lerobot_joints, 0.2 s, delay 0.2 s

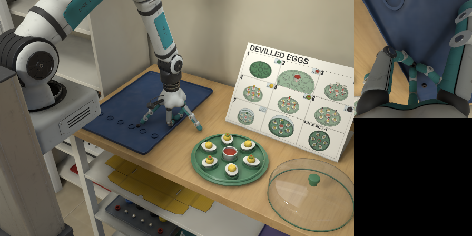R joints 7 58 103 0 19 -27, 547 -60 3, 0 0 -100, 94 34 0, 12, tips 0 -13 132, 110 -36 132, 9 12 132, -8 12 132, -110 -36 132. Torso joints 863. Base. Camera -402 -757 867, 66 47 -58, 56 -83 -4
{"j1.pos": 7.1, "j2.pos": 57.9, "j3.pos": 103.0, "j4.pos": 0.2, "j5.pos": 19.0, "j6.pos": -27.4, "grip.pos": 8, "thumb_x.pos": 0.0, "thumb_y.pos": -13.4, "thumb_z.pos": 131.9, "index_x.pos": 109.5, "index_y.pos": -35.6, "index_z.pos": 132.1, "middle_x.pos": 8.7, "middle_y.pos": 11.9, "middle_z.pos": 132.0, "ring_x.pos": -8.3, "ring_y.pos": 11.6, "ring_z.pos": 132.0, "little_x.pos": -109.9, "little_y.pos": -35.7, "little_z.pos": 131.7, "t1.pos": 863.1, "forward.pos": 0.0, "left.pos": 0.0, "turn_left.pos": 0.0}

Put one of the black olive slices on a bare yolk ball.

{"j1.pos": 7.1, "j2.pos": 56.9, "j3.pos": 103.7, "j4.pos": 0.1, "j5.pos": 19.4, "j6.pos": -27.2, "grip.pos": 6, "thumb_x.pos": 0.0, "thumb_y.pos": -12.5, "thumb_z.pos": 131.1, "index_x.pos": 108.5, "index_y.pos": -35.6, "index_z.pos": 133.3, "middle_x.pos": 7.8, "middle_y.pos": 10.9, "middle_z.pos": 131.2, "ring_x.pos": -7.5, "ring_y.pos": 10.7, "ring_z.pos": 131.2, "little_x.pos": -106.0, "little_y.pos": -34.1, "little_z.pos": 135.1, "t1.pos": 863.2, "forward.pos": 0.0, "left.pos": 0.0, "turn_left.pos": 0.0}
